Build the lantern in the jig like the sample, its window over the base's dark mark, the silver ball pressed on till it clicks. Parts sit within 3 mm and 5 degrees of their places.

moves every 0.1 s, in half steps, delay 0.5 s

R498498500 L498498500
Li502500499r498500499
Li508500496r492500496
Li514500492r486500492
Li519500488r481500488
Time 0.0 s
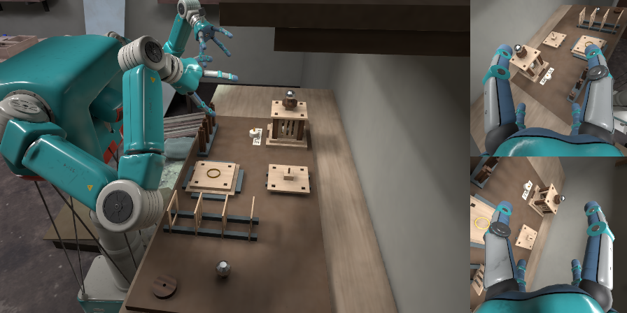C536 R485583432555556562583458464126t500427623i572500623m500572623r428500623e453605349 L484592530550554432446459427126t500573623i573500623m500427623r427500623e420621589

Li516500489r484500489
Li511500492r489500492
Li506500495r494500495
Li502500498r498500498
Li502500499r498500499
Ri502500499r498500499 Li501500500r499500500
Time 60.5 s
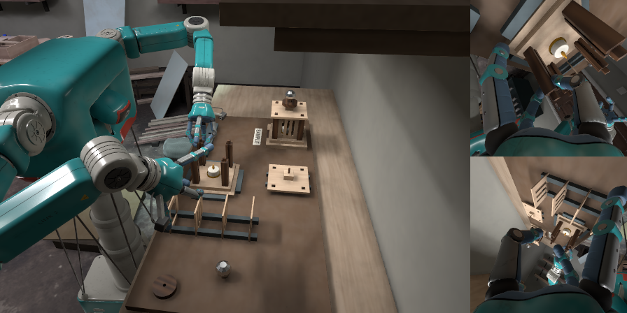C536 R479614370547571553425499567028t500479623i594500610m500520623r406500610e393597308 L473639450496575434600501495013t500514622i576500621m500487622r425500622e463580554

R472520514498474502500 Lt500503500m500498500
R466526515498468502500 L499490504t500503500m500497500
R464528515499468504500 L499468516t500506500i504500498m500493500r496500498
R465528517497468505500 L504452534500494500500t500515500i512500494m500484500r488500494
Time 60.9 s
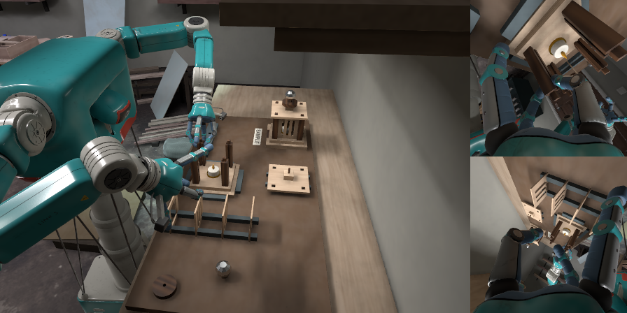C536 R478614370546571554425499566028t500479623i594500610m500520623r406500610e393597308 L473639450496575433600501495014t500514622i576500621m500487622r425500622e463580554

R463528519497466505500 L517452554500484500500t500513500i514500492r487500493e471464552
R463530519499466504500 L526458570500474500500i513500492r485500491e462462558
R465530517499466504500 L533466575498468498500t500503500i509500494r490500493e455466564
R467530519498470502500 L533472577498466498500i507500494r492500494
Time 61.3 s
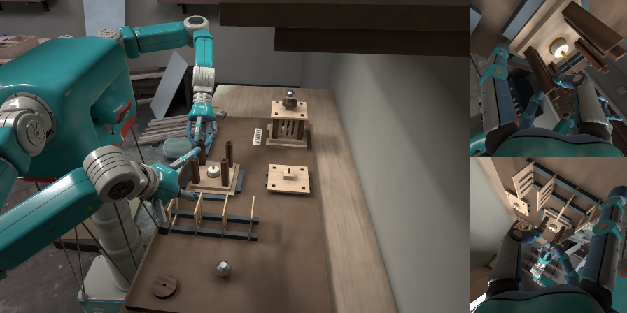C536 R472620373533572561413498550028t500479623i594500610m500520623r406500610e393601308 L473638450496575434600501495020t500518623i576500621m500484623r425500622e463580554

R476536523498478502500 L535472577500466500500m500499501
R486538523498488502500 L535474575500466500500i503500497r497500497
R496532519498494500500 L535474575498466498500r498500498
R498520513 L535474575498466498500
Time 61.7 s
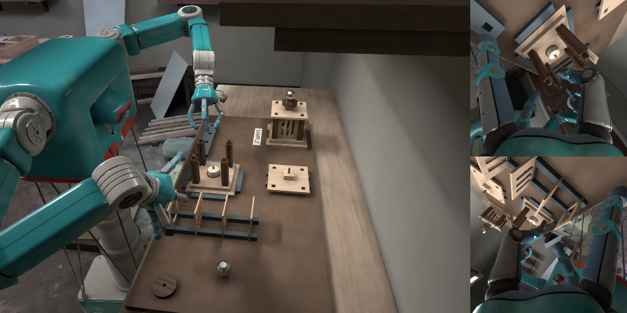C536 R464627377515573566404496526028t500479623i594500610m500520623r406500610e394606309 L478629463506574434599501510048t500531623i590500614m500470623r410500614e457573565

R497508507 L535472575500466498500r498500498
L534474571500468498500
L528478560498472500500e465484521
L521484547498478500500
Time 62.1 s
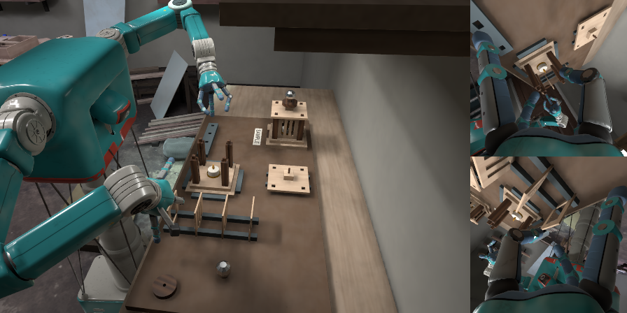C536 R459635382504574567401494512028t500479623i594500610m500520623r406500610e396610311 L486623479523574437594500535050t500531623i592500612m500468623r405500610e447568577

L514488530500486500500
L507494517500492500500
L503494507500496500500
hold
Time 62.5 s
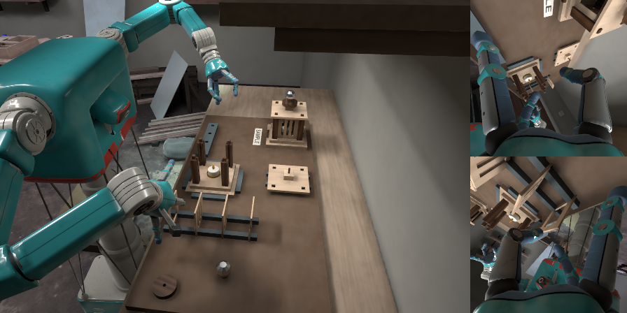C536 R459637383504575567401495512028t500479623i594500610m500520623r406500610e396612311 L494618495539573444582500557050t500531623i593500612m500468624r406500610e437565585

hold
hold
Lt500502501i498500501m500498500r498500498
Li489500508
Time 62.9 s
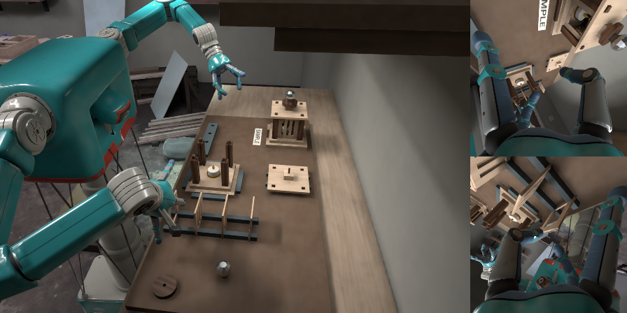C536 R459637383504575567401495512028t500479623i594500610m500520623r406500610e396612311 L497616501544572447576501565050t500531623i593500612m500468624r406500610e433563588

Li492500506
Li480500511r498500498
Li479500510
L498498500i479500509
Li478500507
Li478500505
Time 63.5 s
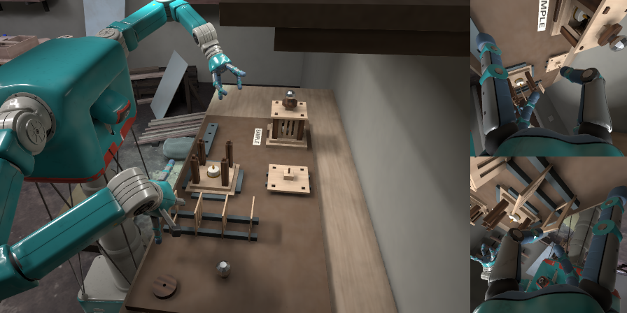C536 R459637383504575567401495512028t500479623i594500610m500520623r406500610e396612311 L497616501544573447576500565052t500533623i588500615m500467624r406500610e433563588

Li477500503
Li477500501
Li477500499
Li478500497
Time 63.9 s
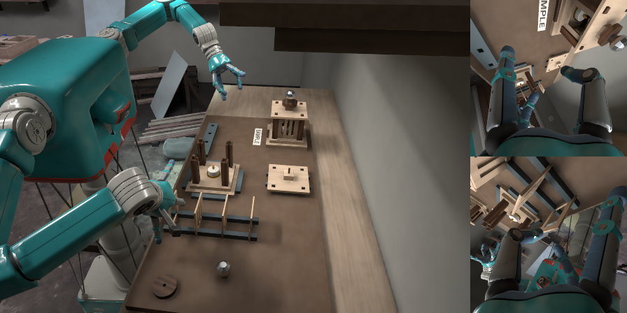C536 R459637383504575567401495512028t500479623i594500610m500520623r406500610e396612311 L497616501544573447576500565053t500533624i567500626m500467624r406500611e433563588

R500500500t500504500i502500498m500496500r498500498 Li478500496
R499510506t500505500m500495500 Li479500494
R500520512502500500500t500505500m500495500 Li479500492
R499526516t500505500m500495500 Li480500491
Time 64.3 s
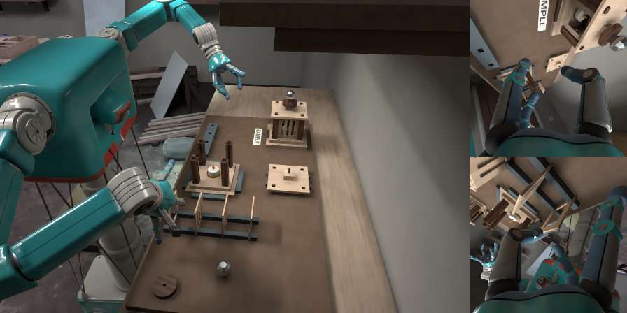C536 R459637383504575567401495512028t500479623i594500610m500520623r406500610e396612311 L497616501544573447576500565053t500533624i542500631m500467624r406500611e433563588

R499526515502502500500t500505500m500495500 Li481500489
R498522513t500505500m500494500 Li483500488
R500516510t500505500m500494500 Li488500490
R499506506t500505500m500494500 Li492500491
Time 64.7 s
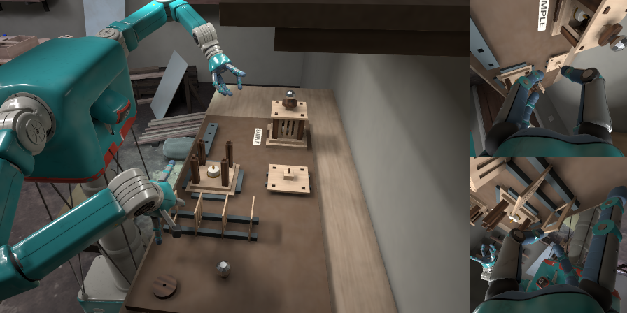C536 R459638384504575567401495512023t500482623i594500610m500518623r406500610e396613311 L497616501544573447576500565053t500533624i517500628m500467624r406500611e433563588

Rt500505500m500494500 Li495500493
Rt500505500m500494500 Li496500493
Rm500496499 Li497500493
Rt500504497i501500499m500492495r499500499 Li497500493
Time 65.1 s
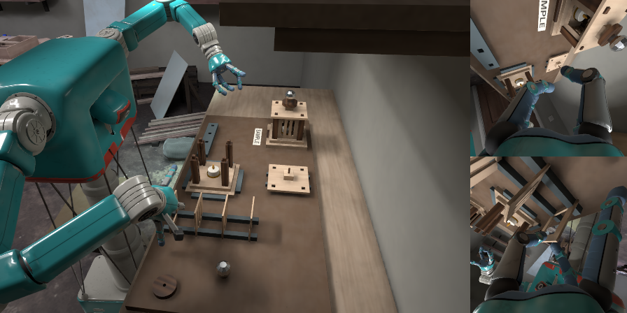C536 R459644387504574568401495512011t500488623i594500611m500513624r406500611e396617313 L497616501544573447576500565054t500533624i494500616m500467624r406500611e433563588

Rt500508494i499500501m500486490r501500501 Li498500493
Rt500511492i496500503m500482487r504500503 Li498500493
Ri494500504m500484489r506500504 Li498500493
Rt500511493i494500504m500484490r506500504 Li499500493
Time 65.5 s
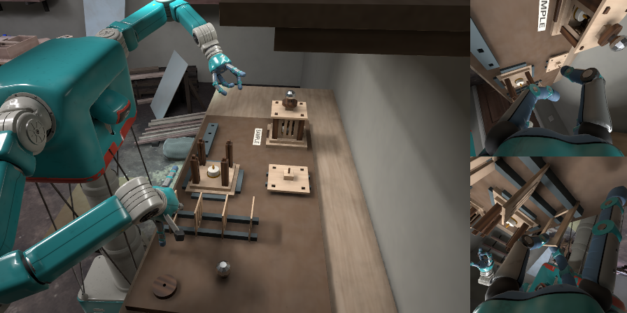C536 R459645388505574568401495513002t500493624i594500611m500508625r406500611e397617313 L497616501544573447576500565054t500533624i486500606m500467624r406500611e433563588

Ri494500504r506500504 Li499500493
R500494500i494500504r506500504 Li500500493
R500472500 Li500500493r498500498
R502444502i494500503r506500503 Li500500494
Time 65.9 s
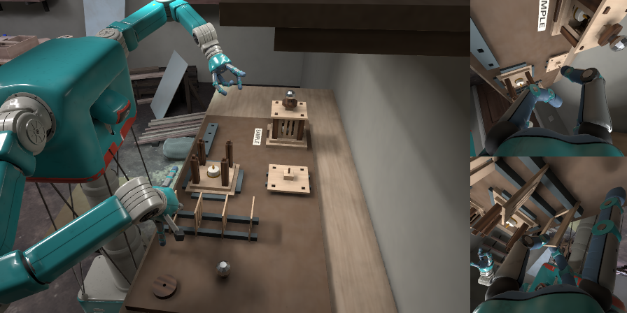C536 R459645388505574568401495513000t500493623i592500612m500506623r408500612e397617313 L497616501544573447576500565054t500533624i483500598m500467624r406500611e433563588

R502420510 Li501500494
R504406520i495500502r505500502e537456493 Li501500494
R505400526502500498500i495500502r505500502 Li501500495
R507400527
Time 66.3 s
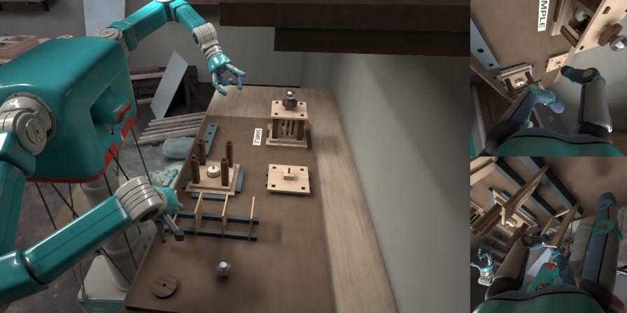C536 R459644388505574568401495512000t500494623i585500617m500506623r415500617e397617313 L497616501544573447576500565054t500533624i482500590m500467624r406500611e433563588

R507402535502498498500
R509408545
R514424562502500498500
R519442578
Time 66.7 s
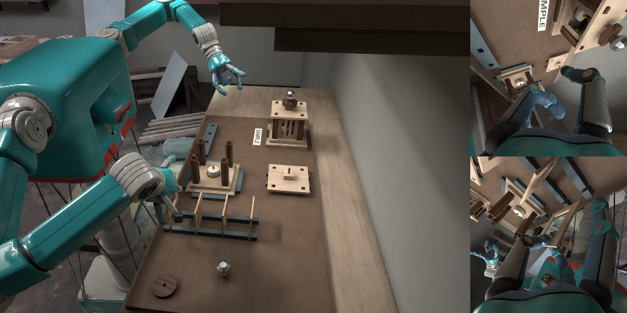C536 R460629390505574567401495513000t500494623i579500620m500506623r421500620e402610312 L497616501544573447576500565054t500533624i482500582m500467624r406500611e433563588

R521466590502500498500
R523486595501500496500
R523502597
R523512595502500498500
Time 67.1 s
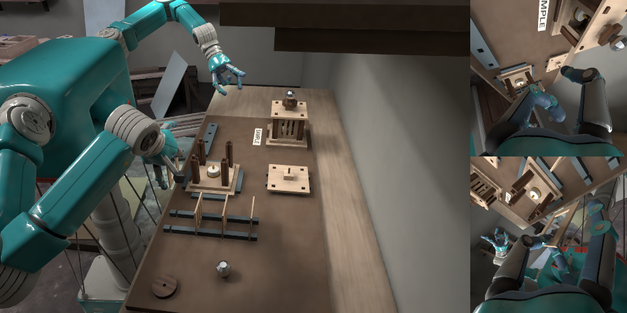C536 R462609397505573568401496512000t500494622i576500621m500506623r424500621e415602314 L497616501544573447576500565054t500533624i483500579m500467624r406500611e433563588

R517524576502500498500
R512534553
R505534527
R500528508
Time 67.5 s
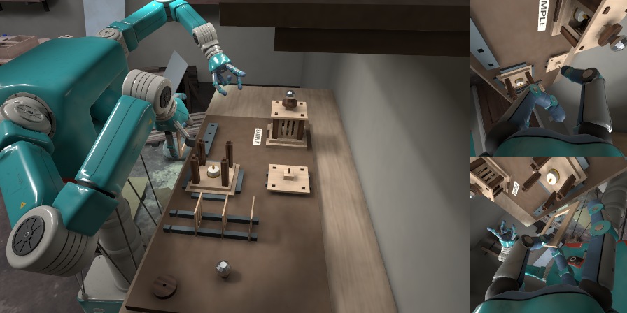C536 R467601416507573568401498512000t500494622i575500621m500506623r425500621e435598324 L497616501544573447576500565054t500533624i483500579m500467624r406500611e433563588

R498516500500500498500
R498504498
hold
hold
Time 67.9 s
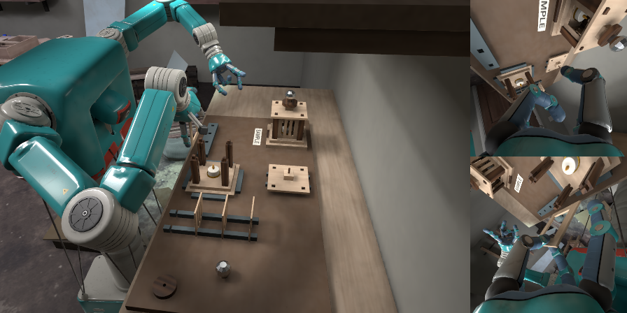C536 R471606433507573568401499511000t500494622i575500621m500506623r425500621e446601336 L497616502544573447576500565054t500533624i483500579m500467624r406500611e433563588

R498498500
R498502500
R498506502500500502500
R498508502
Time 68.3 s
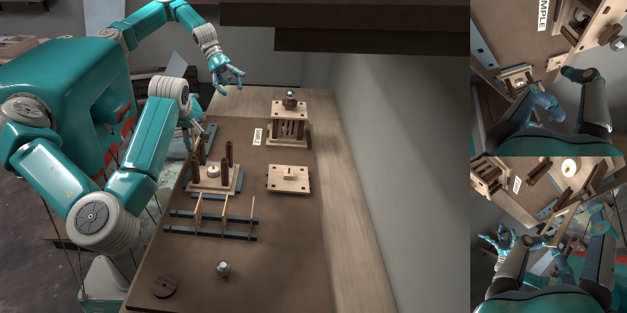C536 R471611434508573568401500512000t500494622i575500621m500506623r425500621e446604336 L497616501544573447576500565054t500533624i483500579m500467624r406500611e433563588

R498508500
R498508500
R498510500
R498510500
R498508500
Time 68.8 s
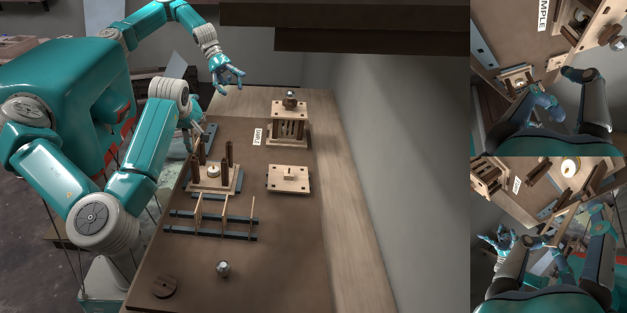C536 R471612434508573568401500512000t500494622i575500621m500506623r425500621e446604336 L497616501544573447576500565054t500533624i483500579m500467624r406500611e433563588

R498508500
R498510500
R498508498
hold
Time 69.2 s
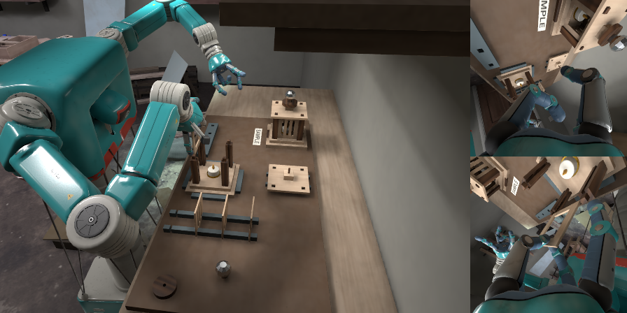C536 R471614434507573568401499512000t500494622i575500621m500506623r425500621e445606336 L497616501544573447576500565054t500533624i483500579m500467624r406500611e433563588

R498498500
hold
hold
R498518500498500500500
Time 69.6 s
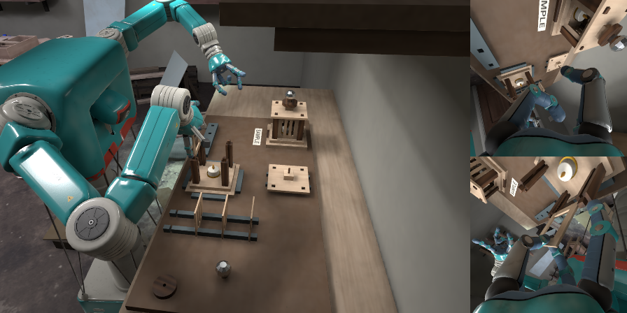C536 R471617434507573568401499512000t500494622i575500621m500506623r425500621e444607336 L497616501544573447576500565054t500533624i483500579m500467624r406500611e433563588

R498540500
R498550500
R498552500
R498552500
R498546500
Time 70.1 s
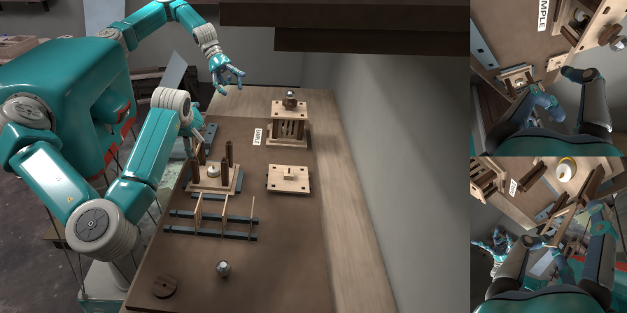C536 R471618434507573568401499512000t500494622i575500621m500506623r425500621e444608336 L497616501544573447576500565054t500533624i483500579m500467624r406500611e433563588

R498534500
R498522500
R500516498498500498500
R500514500
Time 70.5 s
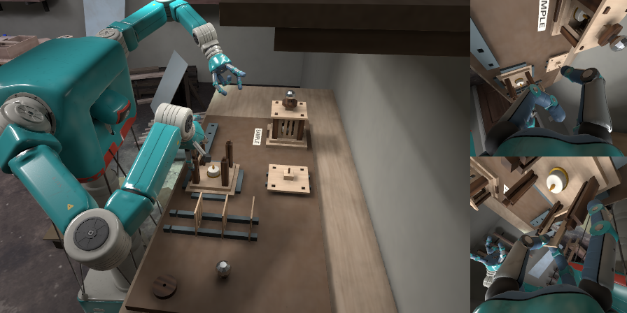C536 R471629434507573568401499512000t500494622i575500621m500506623r425500621e441613336 L497616501544573447576500565054t500533624i483500579m500467624r406500611e433563588

R498508500
hold
hold
hold
